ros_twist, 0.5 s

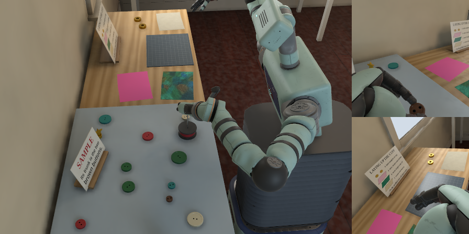R 402 -344 327, 74 41 -54, 24 -90 -36, 81, tips 13 -10 103, 18 89 104, 3 90 105. L 475 59 129, -15 -68 -72, -98 22 0, 9, tips 14 -24 104, 13 -55 105, 6 -38 54. Base. Camera 579 1051 994, -4 -74 -67, -100 7 -1

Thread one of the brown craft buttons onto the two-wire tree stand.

right_twist: {linear: {x: 0.000, y: 0.000, z: 0.000}, angular: {x: 0.00, y: 0.00, z: 0.00}}
right_gripper: {position: 0.081}
right_thumb: {thumb_x: 0.000, thumb_y: 0.000, thumb_z: 0.000}
right_index: {index_x: 0.000, index_y: 0.000, index_z: 0.000}
right_middle: {middle_x: 0.000, middle_y: 0.000, middle_z: 0.000}
left_twist: {linear: {x: 0.001, y: -0.001, z: -0.012}, angular: {x: 0.00, y: 0.00, z: 0.00}}
left_gripper: {position: 0.000}
left_thumb: {thumb_x: 0.000, thumb_y: 0.000, thumb_z: 0.000}
left_index: {index_x: 0.000, index_y: 0.000, index_z: 0.000}
left_middle: {middle_x: 0.000, middle_y: 0.000, middle_z: 0.000}
cmd_vel: {linear: {x: 0.000, y: 0.000}, angular: {z: 0.000}}
